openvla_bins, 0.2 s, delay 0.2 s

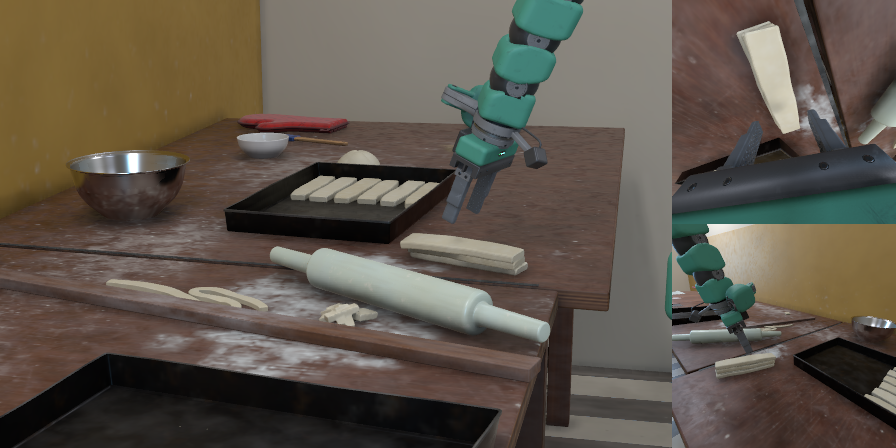R 190 -23 1674, -29 85 43, -58 21 -79, 64. Camera 474, -1 -97 -24

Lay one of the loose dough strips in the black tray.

120 139 136 127 129 126 134
